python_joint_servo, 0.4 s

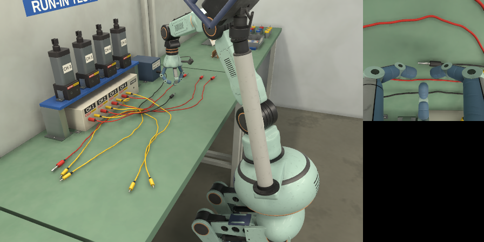R joints 31 11 88 9 73 -101, 435 -216 59, -5 6 -100, 38 93 4, 26, tips 0 -21 132, 18 11 132, -18 11 132. Torso joints 30. Base. Camera -189 1077 631, 36 -80 -48, -92 -40 -3
arm.servo_j([0.533, 0.186, 1.540, 0.158, 1.280, -1.762])
arm.gripper.move(0.026)
arm.move_thumb(0.000, -0.021, 0.132)
arm.move_index(0.018, 0.011, 0.132)
arm.move_middle(-0.018, 0.011, 0.132)
torso.move(0.030)
base.move(0.000, 0.000, 0.000)

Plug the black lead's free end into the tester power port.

arm.servo_j([0.471, 0.177, 1.546, 0.050, 1.272, -0.905])
arm.gripper.move(0.028)
arm.move_thumb(0.000, -0.022, 0.132)
arm.move_index(0.019, 0.011, 0.133)
arm.move_middle(-0.019, 0.011, 0.133)
